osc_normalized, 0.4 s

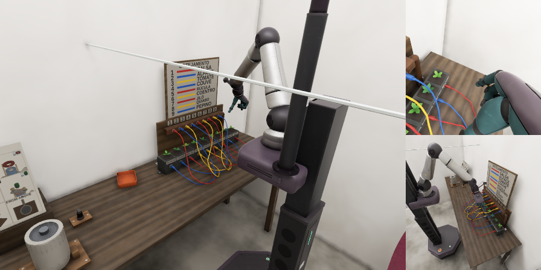R 532 -319 325, 26 5 -96, -7 -99 -7, 72, tips 15 -12 123, 15 106 124, 7 43 75, -10 40 66, -22 39 59. Base. Camera -361 864 834, 64 -64 -43, -70 -72 3

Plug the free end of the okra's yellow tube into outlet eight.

done
